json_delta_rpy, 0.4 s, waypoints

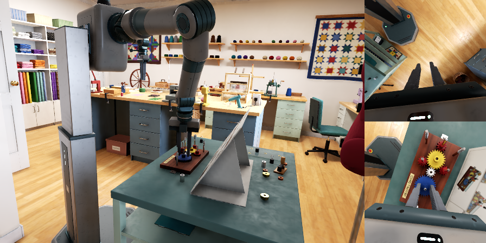R 212 -483 53, 10 9 -99, 65 -76 0, 31. L 440 279 339, 0 0 -100, 21 98 0, 31. Base. Camera -433 -1224 442, 63 74 -24, 77 -64 4

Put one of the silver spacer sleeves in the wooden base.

{"right": {"position": {"x": -34.1, "y": -37.4, "z": 50.8}, "rotation": {"roll": -0.1, "pitch": -0.2, "yaw": -0.7}, "grip": 0.30}, "left": {"position": {"x": -0.8, "y": -0.1, "z": 0.4}}, "base": {"forward": 0.1, "left": 0.1, "turn_left": 0.1}}
